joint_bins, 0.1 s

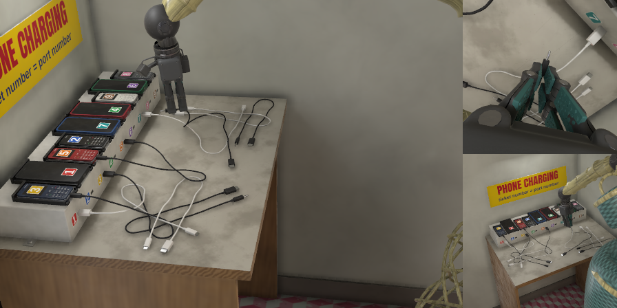R joints 131 33 7 87 -40 -52 6, 784 -495 95, -7 -4 -100, 2 -100 3, 8. Torso joints 636. Base. Camera 825 929 802, -11 -85 -52, -99 15 -4

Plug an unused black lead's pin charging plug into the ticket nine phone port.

126 127 126 120 136 124 138 0 128 128 128 128
